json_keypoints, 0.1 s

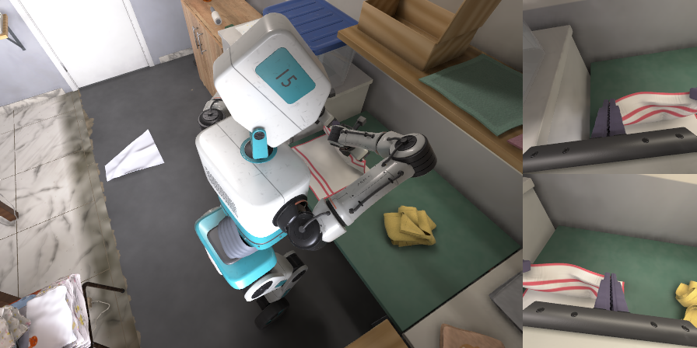R 539 -57 550, 67 -9 -74, -13 -99 0, 2. L 565 137 551, 67 -9 -74, -13 -99 0, 2. Base. Camera -207 -435 1452, 32 49 -81, 81 -58 -4
{"right": {"points": [458.6, -46.3, 639.2, 540.0, -45.5, 550.3, 537.2, -67.6, 550.3]}, "left": {"points": [485.1, 147.9, 639.7, 563.8, 126.3, 550.9, 566.7, 148.5, 550.9]}, "base": [0.0, 0.0, 0.000]}

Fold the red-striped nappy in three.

{"right": {"points": [437.0, -43.2, 621.4, 519.8, -43.9, 534.0, 517.3, -63.8, 534.0]}, "left": {"points": [462.9, 150.5, 621.2, 543.2, 130.0, 533.8, 545.8, 150.1, 533.9]}}
